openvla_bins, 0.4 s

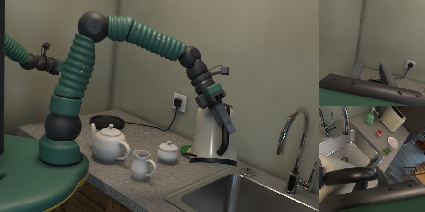R 214 76 1179, 45 88 -13, 20 -24 -95, 25. L -398 -184 1817, 58 1 81, 78 27 -56, 47. Base. Camera 1589, 12 -95 -28

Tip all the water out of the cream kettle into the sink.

160 159 70 83 145 130 0 128 128 128 128 128 128 109 128 128 128
